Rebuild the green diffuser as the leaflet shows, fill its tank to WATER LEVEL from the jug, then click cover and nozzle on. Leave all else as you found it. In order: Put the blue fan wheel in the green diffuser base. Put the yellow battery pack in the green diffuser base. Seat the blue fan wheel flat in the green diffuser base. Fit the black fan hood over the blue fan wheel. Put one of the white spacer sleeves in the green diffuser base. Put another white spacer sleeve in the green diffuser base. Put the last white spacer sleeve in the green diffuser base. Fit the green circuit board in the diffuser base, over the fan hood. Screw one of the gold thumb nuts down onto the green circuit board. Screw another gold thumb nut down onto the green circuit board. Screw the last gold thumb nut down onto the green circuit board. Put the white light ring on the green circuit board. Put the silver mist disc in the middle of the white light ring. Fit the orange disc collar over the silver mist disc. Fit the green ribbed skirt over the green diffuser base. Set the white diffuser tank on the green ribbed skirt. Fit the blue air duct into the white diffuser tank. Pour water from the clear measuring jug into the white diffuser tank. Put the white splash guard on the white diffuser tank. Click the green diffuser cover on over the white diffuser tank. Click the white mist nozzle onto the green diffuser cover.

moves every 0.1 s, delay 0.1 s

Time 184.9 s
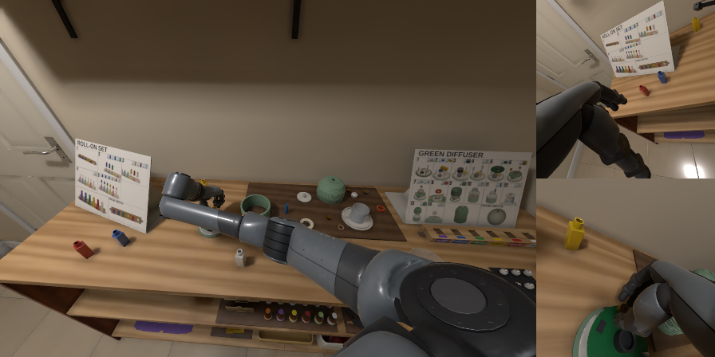C538 R444636376500600500538500592019t517529624i525564624m506565624r487540566e515595310 L363580267500600500542500409096t517513622i529394623m506393625r482393621e390592181 E475538

R501497499499450501500
R501499498499449501500
R500500498499448501500e544499511
R500500499499448501500
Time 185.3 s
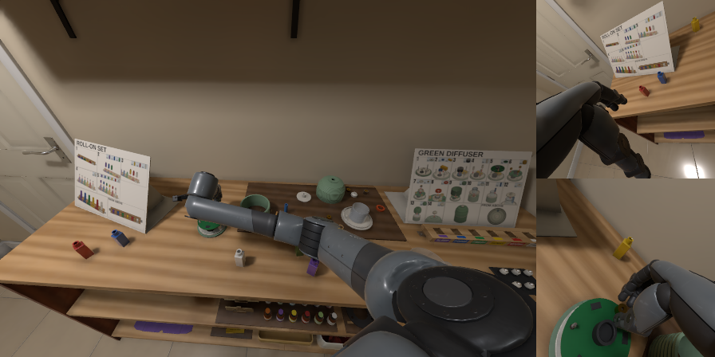C538 R444636375501600500472501596019t517529624i525564624m506565624r487540567e531599314 L363580267500600500542500409096t517513622i529394623m506393625r482393621e389592181 E475538

R501499499499449501500
R501499500499449502500
R500499501499449502500
R500498501499451501500
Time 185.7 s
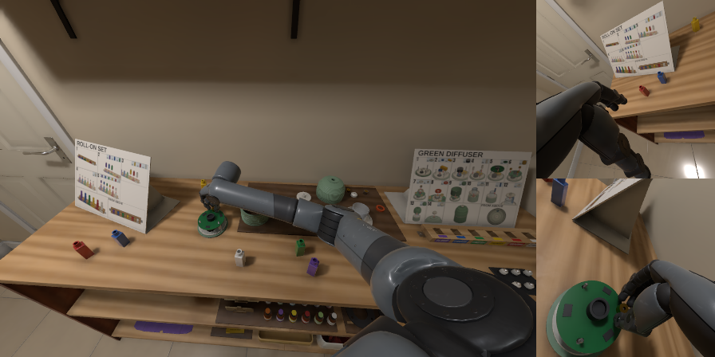C538 R444636375501600500408501540019t517529624i525564624m506565624r487540567e543591321 L363580267500600500542500409096t517513622i529394623m506393625r482393621e389592181 E475538

R500498501499452501500
R500499501499456502500
R500500501499461502500
R499501500499466501500
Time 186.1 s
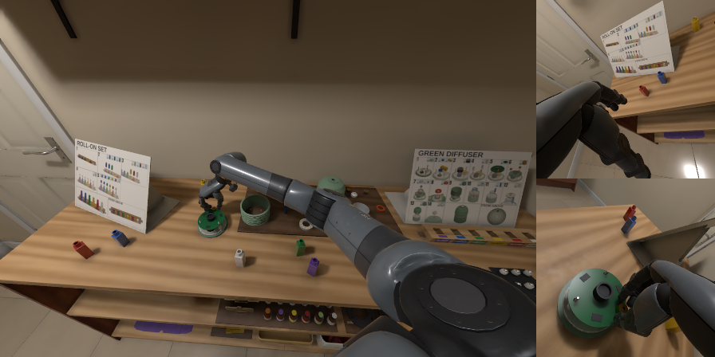C538 R444636376500600500403500475019t517529624i525564624m506565624r487540567e531582324 L363580267500600500542500409096t517513622i529394623m506393625r482393621e389592181 E475538

R499502499499480500500
R499502499500494500500
hold
hold
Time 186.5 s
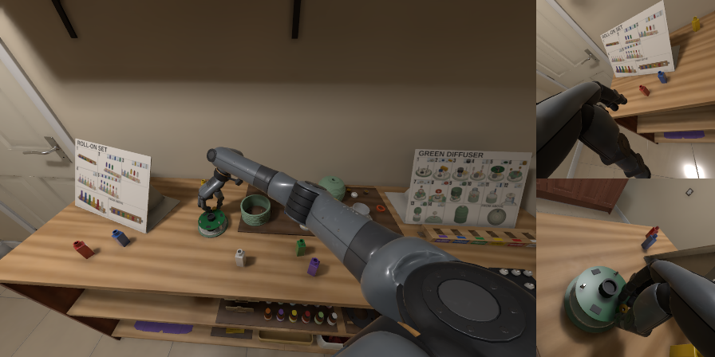C538 R444637375500600500409500458019t517529624i525564624m506565624r487540567e523578324 L363580267500600500542500409096t517513622i529394623m506393625r482393621e390592181 E475538

hold
hold
hold
hold
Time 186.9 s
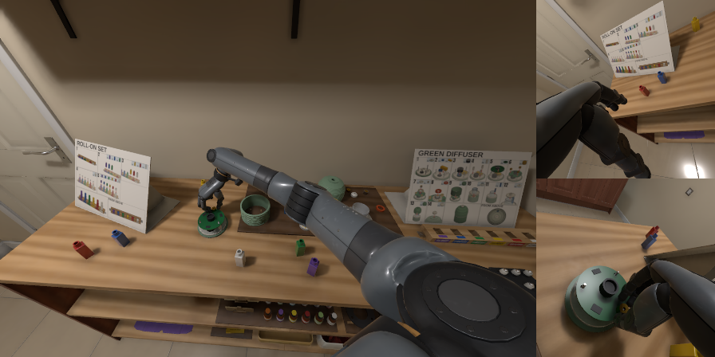C538 R444637375500600500409500458019t517529624i525564624m506565624r487540567e523578324 L363580267500600500542500409096t517513622i529394623m506393625r482393621e390592181 E475538

R500500501
R500500502
hold
hold
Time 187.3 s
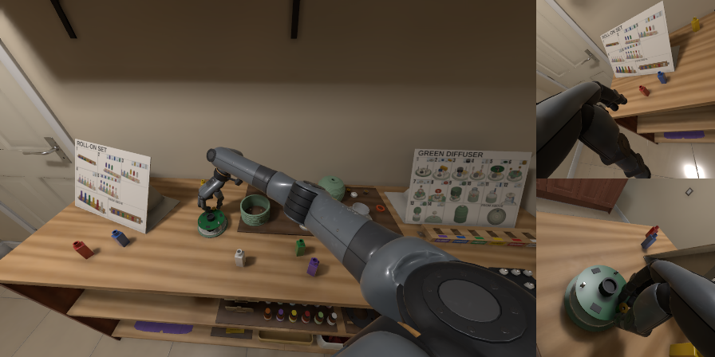C538 R444637376500600500409500458019t517529624i525564624m506565624r487540567e522578323 L363580267500600500542500409096t517513622i529394623m506393625r482393621e389592181 E475538

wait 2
Rt500504500i500498500m500498500
Rt500506500i500496500m500496500
Ri500496500m500496500
Rt500500499i500495500m500495500
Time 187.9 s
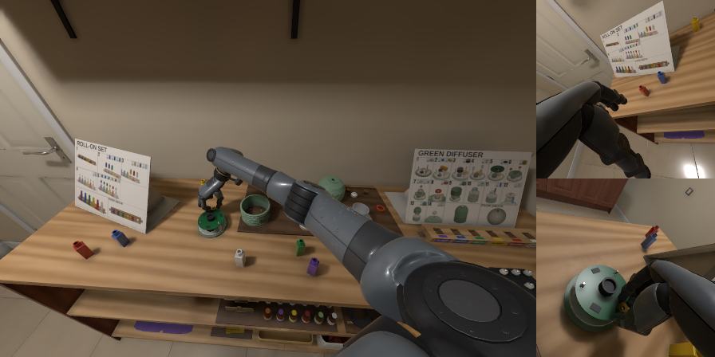C538 R444637376500600500409500458016t517531624i525563625m506563624r487540567e522578323 L363580267500600500542500409096t517513622i529394623m506393625r482393621e389592181 E475538

Ri500499500m500495500
Rm500495500
Ri500501500m500495500
Ri500499500m500499500
